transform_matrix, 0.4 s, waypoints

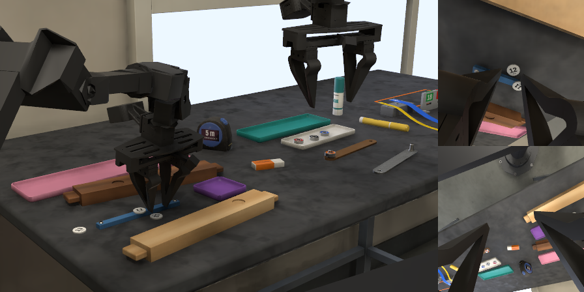R 315 -158 199, 3 -2 -100, 3 100 -2, 66. L 456 62 26, 16 5 -99, -30 95 0, 29. Camera -385 430 406, 83 -47 -30, -50 -87 0
right matrix: -0.999 0.031 0.032 0.315 0.031 0.999 -0.019 -0.158 -0.032 -0.018 -0.999 0.199; gripper: 0.066
left matrix: -0.939 -0.303 0.161 0.456 -0.298 0.953 0.053 0.062 -0.169 0.002 -0.986 0.026; gripper: 0.029

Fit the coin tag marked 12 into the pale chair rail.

right matrix: -0.999 0.032 0.030 0.315 0.031 0.999 -0.018 -0.158 -0.031 -0.017 -0.999 0.199
left matrix: -0.936 -0.310 0.167 0.458 -0.307 0.951 0.043 0.063 -0.172 -0.011 -0.985 0.014
